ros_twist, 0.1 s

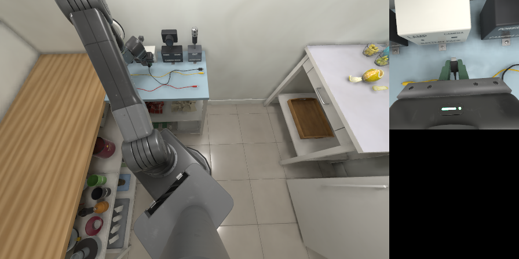R 642 -369 54, 34 -32 -88, -68 -73 0, 17. Base. Camera -127 -43 720, 27 -27 -93, -71 -70 0

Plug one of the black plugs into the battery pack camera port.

twist: {linear: {x: -0.024, y: 0.024, z: -0.060}, angular: {x: 0.00, y: 0.00, z: 0.00}}
gripper: {position: 0.000}
cmd_vel: {linear: {x: 0.000, y: 0.000}, angular: {z: 0.00}}
